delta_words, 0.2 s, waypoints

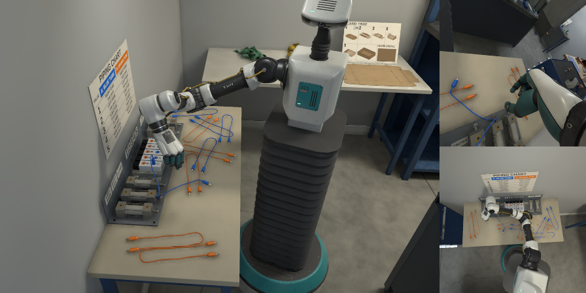R -152 801 923, -7 100 3, 70 7 -71, 14, tips 15 26 124, 15 66 126, 6 44 74, -10 40 66, -21 39 60. Base. Camera 1864, 1 61 79, 100 -2 0

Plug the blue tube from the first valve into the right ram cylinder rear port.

R right 1 up 1 away 2 tipaway 0 open 1t500501500i500500500m500500500r501499500l500500500 B481476526
